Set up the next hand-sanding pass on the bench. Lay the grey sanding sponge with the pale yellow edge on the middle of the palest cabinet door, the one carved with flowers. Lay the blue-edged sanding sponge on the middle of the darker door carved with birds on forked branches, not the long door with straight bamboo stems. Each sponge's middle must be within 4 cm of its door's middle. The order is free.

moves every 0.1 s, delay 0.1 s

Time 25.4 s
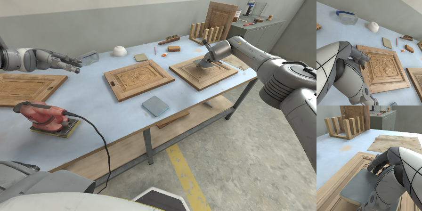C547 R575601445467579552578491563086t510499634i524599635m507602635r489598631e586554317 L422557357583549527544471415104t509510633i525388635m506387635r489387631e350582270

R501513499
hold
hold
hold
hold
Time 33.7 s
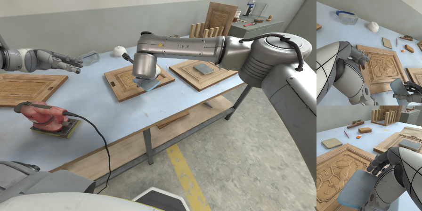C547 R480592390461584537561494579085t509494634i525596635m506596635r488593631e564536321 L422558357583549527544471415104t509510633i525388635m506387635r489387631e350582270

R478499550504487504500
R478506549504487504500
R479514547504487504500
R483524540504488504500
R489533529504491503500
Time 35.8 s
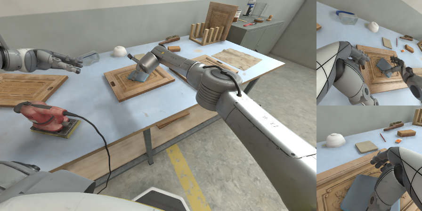C547 R464604424444578528533491594104t508481628i525621630m507621631r489619627e540557321 L422558357583549527544471415104t509510633i525388635m506387635r489387631e350582270

R508449483
R512451475e531464503
R514456468e535464500
R517463461e540470497
R519471457
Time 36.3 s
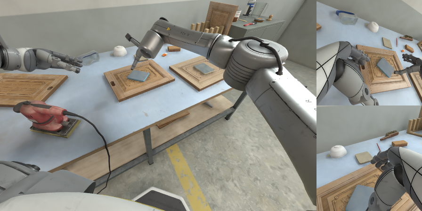C547 R468580413444578529534490594104t508481628i525622629m507622630r489622626e556540322 L422557357583549527544471415104t509510633i525388635m506387635r489387631e350582270

R520482458
R517490464
R510495478
R503498491
hold
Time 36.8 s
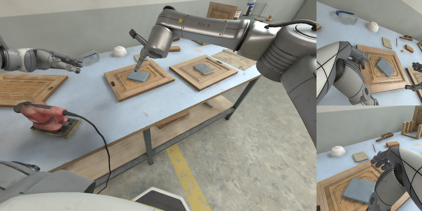C547 R476573397444578528534490594104t508481628i525622629m507622630r489622626e573530319 L422558357583549527544471415104t509510633i525388635m506387635r489387631e350582270

hold
hold
hold
hold
hold
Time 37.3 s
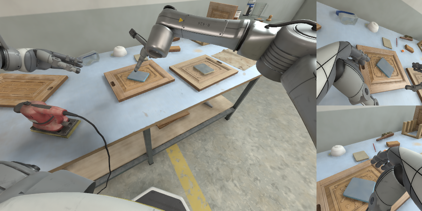C547 R475573397444578527533491594104t508481628i525622629m507622630r489622626e573530319 L422558357583549527544471415104t509510633i525388635m506387635r489387631e350582270

hold
hold
hold
hold
hold
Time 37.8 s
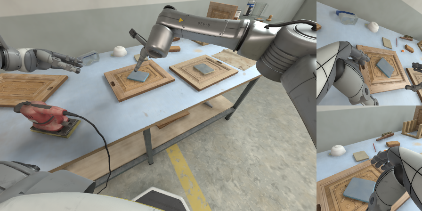C547 R475573397444578527533491594104t508481628i525622629m507622630r489622626e573530319 L422558357583549527544471415104t509510633i525388635m506387635r489387631e350582270

done
